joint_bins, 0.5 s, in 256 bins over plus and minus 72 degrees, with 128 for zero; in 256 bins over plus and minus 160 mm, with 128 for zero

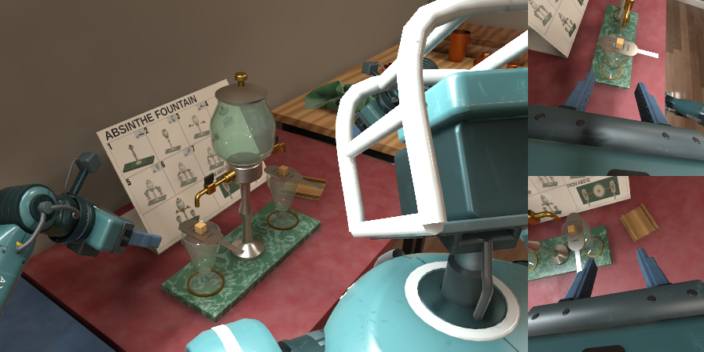R joints 97 52 -79 87 -90 68 6, 611 -240 239, 55 32 -77, 50 -86 -1, 60. L joints 51 72 -27 114 -71 71 -23, 453 250 232, 39 -65 -65, -86 -51 0, 60. Torso joints 306. Base. Camera -212 293 709, 80 -32 -51, -38 -93 -1

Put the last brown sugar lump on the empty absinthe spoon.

done
